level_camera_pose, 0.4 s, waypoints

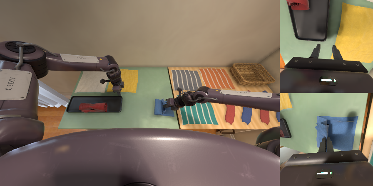R 188 665 261, -44 89 14, 90 44 0, 3. L -158 635 375, 0 100 1, 0 -1 100, 40. Base. Head 0 60. Camera 1509, 0 87 49, 100 0 0
R547666315456589514590544500003 L460659344500600501500499600040 B500500500 E500500

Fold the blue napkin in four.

R554672315444582514582557500000 L460659344500600500500500600040 E500499
